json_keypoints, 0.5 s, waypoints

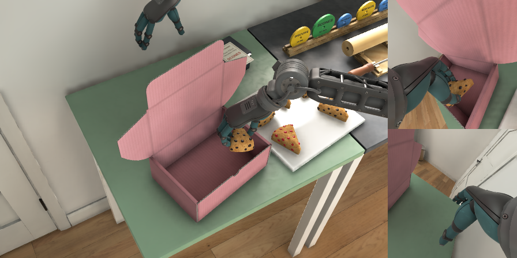R 585 -209 248, 0 0 -100, 100 0 0, 96, tips 15 -12 123, 21 106 124, 4 106 125, -13 107 122. L 533 108 142, 0 0 -100, -94 35 1, 41, tips 15 -16 124, 21 -68 125, 4 -76 126, -13 -80 121. Base. Camera 958 635 1009, -30 -54 -79, -87 49 -1
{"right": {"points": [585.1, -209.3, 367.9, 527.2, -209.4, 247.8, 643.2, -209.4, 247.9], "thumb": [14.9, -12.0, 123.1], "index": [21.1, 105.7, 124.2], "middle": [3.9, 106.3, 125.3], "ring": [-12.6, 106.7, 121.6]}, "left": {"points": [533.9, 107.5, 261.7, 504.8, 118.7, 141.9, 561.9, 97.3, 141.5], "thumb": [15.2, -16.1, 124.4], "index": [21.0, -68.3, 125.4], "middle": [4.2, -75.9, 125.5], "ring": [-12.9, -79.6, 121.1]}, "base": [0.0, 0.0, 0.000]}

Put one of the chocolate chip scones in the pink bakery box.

{"right": {"points": [584.5, -209.3, 367.5, 526.4, -209.3, 247.5, 642.4, -209.3, 247.4]}, "left": {"points": [533.6, 103.0, 241.7, 511.3, 111.7, 121.8, 554.9, 95.4, 121.6], "thumb": [15.3, -22.7, 123.5], "index": [21.0, -63.3, 124.4], "middle": [4.2, -73.9, 124.5], "ring": [-12.8, -78.8, 121.0]}}
